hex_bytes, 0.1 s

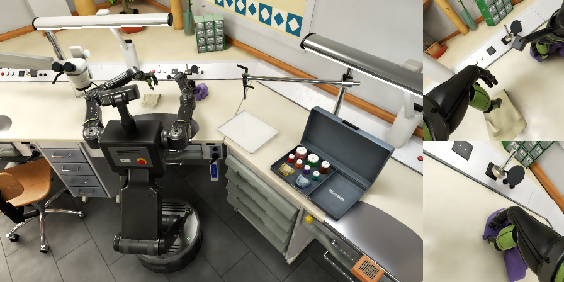R -244 1219 1711, 1 100 2, 39 -2 92, 19, tips 15 32 124, 24 66 126, 7 66 126, -10 41 65, -22 39 59. L -470 1115 1653, 16 98 6, -24 10 -97, 35, tips 15 -22 124, 24 -72 125, 6 -72 125, -10 -40 66, -22 -39 59. Base. Camera 1235, -4 71 70, 100 6 0

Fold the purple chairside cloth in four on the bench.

8027FE7FA800800800A908047E57FF80080E80280080C8038008008008057FE80F800800800800800800A20800800800800800800800800800800800800800800800800800800
